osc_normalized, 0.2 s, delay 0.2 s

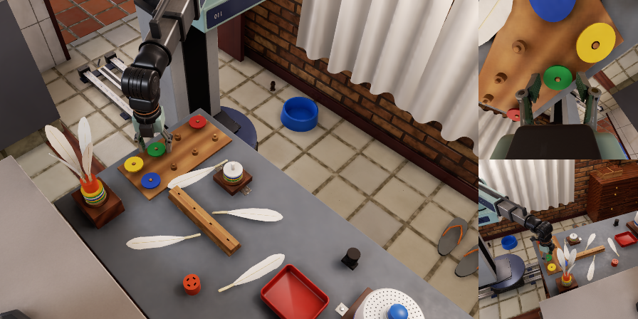R 393 -525 34, 0 0 -100, -71 -71 0, 61. Base. Camera 1089 -887 915, -45 44 -78, 70 72 1

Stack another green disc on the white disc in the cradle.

[0.000, 0.000, 0.003, 0.000, 0.000, 0.000, 0.09, 0.000, 0.000, 0.000]
